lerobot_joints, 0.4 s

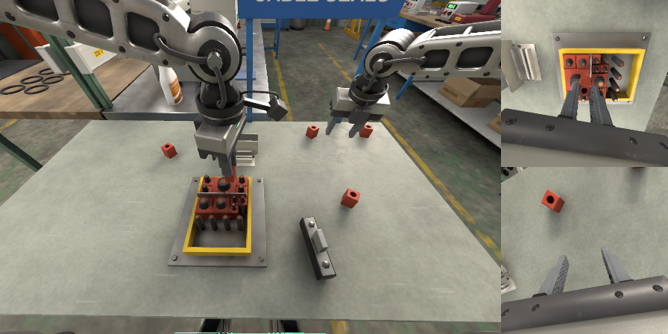R joints 115 45 -123 95 -84 67 57, 522 -254 114, 22 -4 -97, -18 -98 -1, 53. L joints 122 21 -114 112 -66 70 -23, 360 44 148, 1 0 -100, -97 24 -1, 17. Torso joints 409. Base. Head 0 49. Camera 118 0 420, 66 0 -75, 0 -100 0
{"right_j1.pos": 115.0, "right_j2.pos": 45.0, "right_j3.pos": -122.7, "right_j4.pos": 94.7, "right_j5.pos": -84.3, "right_j6.pos": 67.0, "right_j7.pos": 56.7, "right_grip.pos": 48, "left_j1.pos": 122.0, "left_j2.pos": 20.7, "left_j3.pos": -113.7, "left_j4.pos": 112.1, "left_j5.pos": -65.5, "left_j6.pos": 70.1, "left_j7.pos": -23.2, "left_grip.pos": 16, "t1.pos": 409.4, "forward.pos": 0.0, "left.pos": 0.0, "turn_left.pos": 0.0, "pan.pos": 0.0, "tilt.pos": 48.7}

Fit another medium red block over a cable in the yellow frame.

{"right_j1.pos": 109.4, "right_j2.pos": 45.9, "right_j3.pos": -121.2, "right_j4.pos": 73.5, "right_j5.pos": -83.2, "right_j6.pos": 64.2, "right_j7.pos": 39.5, "right_grip.pos": 48, "left_j1.pos": 123.4, "left_j2.pos": 14.6, "left_j3.pos": -114.1, "left_j4.pos": 118.0, "left_j5.pos": -65.8, "left_j6.pos": 64.3, "left_j7.pos": 0.1, "left_grip.pos": 9, "t1.pos": 409.2, "forward.pos": -0.2, "left.pos": 0.0, "turn_left.pos": 0.0, "pan.pos": 0.1, "tilt.pos": 48.7}
